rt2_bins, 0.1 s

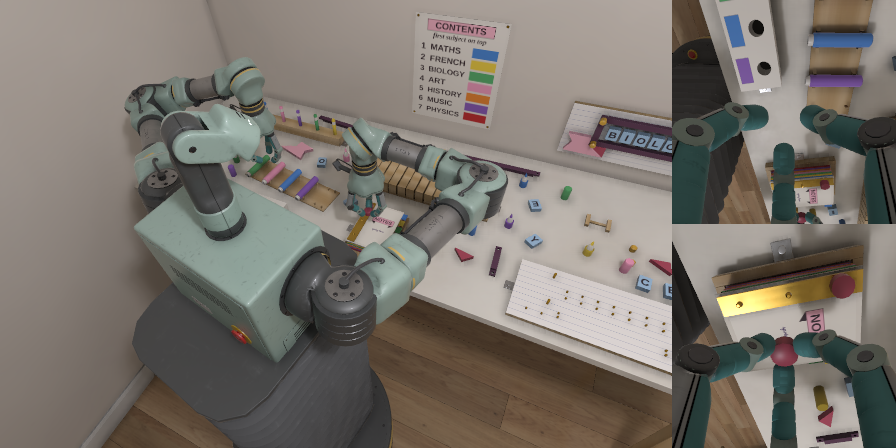R 412 5 124, -1 -1 -100, 85 -53 0, 17, tips 0 -16 146, 15 8 146, -14 8 146. L 369 303 215, 0 -1 -100, 85 52 0, 29, tips 0 23 147, 19 -11 147, -20 -11 147. Base. Camera -193 -453 996, 46 44 -77, 59 -80 -10

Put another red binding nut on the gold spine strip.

0 129 130 123 127 127 130 253 128 128 128 128 128 128 128 128 128 128 128 128 128 128 128 202 128 128 128 128 128 128 128 128 128 128 128 128
